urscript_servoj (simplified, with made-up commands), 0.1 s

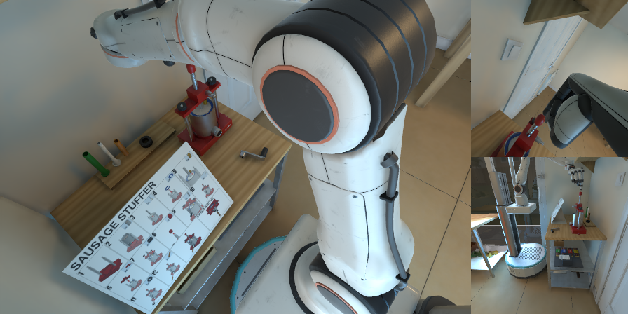R joints 4 18 97 -83 69 88, 684 -229 1148, 17 -29 -94, 20 -93 32, 0, tips 30 63 114, 24 68 177, 9 62 105, -14 57 94, -31 55 85. Torso joints 571. Base. Camera 162 152 1614, 36 -37 -86, -77 -63 -5
servoj([0.0680, 0.3100, 1.6951, -1.4504, 1.2121, 1.5443])
rq_move(255)
set_thumb([0.030, 0.063, 0.114])
set_index([0.024, 0.068, 0.177])
set_middle([0.009, 0.062, 0.105])
set_ring([-0.014, 0.057, 0.094])
set_little([-0.031, 0.055, 0.085])
set_torso([0.571])
set_base([0.000, 0.000, 0.0000])

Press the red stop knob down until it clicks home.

servoj([0.0689, 0.3152, 1.7005, -1.4533, 1.2056, 1.5558])
set_index([0.024, 0.067, 0.176])
set_little([-0.031, 0.054, 0.085])
set_base([0.000, 0.000, 0.0003])
